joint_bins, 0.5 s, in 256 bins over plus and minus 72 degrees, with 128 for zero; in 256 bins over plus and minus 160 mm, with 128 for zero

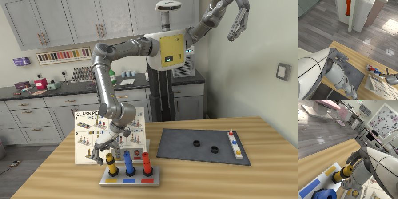R joints 69 75 -106 62 -103 68 -63, 549 -684 104, -2 0 -100, -26 -96 0, 56, tips 13 14 134, 26 87 135, 6 87 136, -11 43 71. L joints 110 2 -31 32 71 -101 81, 694 -204 586, -43 -54 -73, -79 -17 59, 104, tips 9 10 133, 25 -112 135, 6 -113 135, -11 -113 131. Torso joints 894. Base. Camera 1109 -708 593, -83 38 -40, 46 88 -12

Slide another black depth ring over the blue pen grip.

143 135 130 144 124 143 129 139 128 128 128 128 128 128 128 128 128 128 128 128 128 128 128 127 128 128 127 255 128 128 128 128 128 128 128 128 128 128 128 128 128 128 128 128
